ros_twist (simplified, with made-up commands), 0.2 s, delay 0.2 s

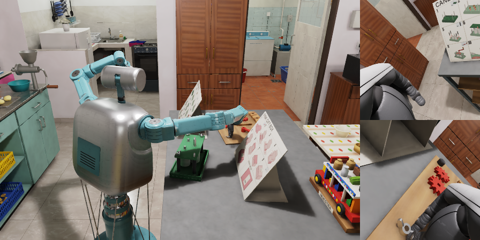R 681 -319 26, 0 0 -100, 69 72 0, 0, tips 15 37 125, 16 53 126, 6 43 74. L 498 327 283, 0 0 -100, -100 1 0, 15, tips 15 -25 124, 15 -68 125, 6 -44 74. Base. Camera -773 -1082 854, 71 57 -41, 63 -78 -1

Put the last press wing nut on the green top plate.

right_twist: {linear: {x: -0.001, y: 0.000, z: 0.013}, angular: {x: 0.00, y: 0.00, z: 0.00}}
right_gripper: {position: 0.000}
right_thumb: {thumb_x: 0.001, thumb_y: 0.010, thumb_z: -0.001}
right_index: {index_x: 0.000, index_y: 0.000, index_z: 0.000}
right_middle: {middle_x: 0.000, middle_y: 0.000, middle_z: -0.013}
left_twist: {linear: {x: 0.000, y: 0.000, z: 0.000}, angular: {x: 0.00, y: 0.00, z: 0.00}}
left_gripper: {position: 0.015}
left_thumb: {thumb_x: 0.000, thumb_y: 0.000, thumb_z: 0.000}
left_index: {index_x: 0.000, index_y: 0.000, index_z: 0.000}
left_middle: {middle_x: 0.000, middle_y: 0.000, middle_z: 0.000}
cmd_vel: {linear: {x: 0.000, y: 0.000}, angular: {z: 0.00}}
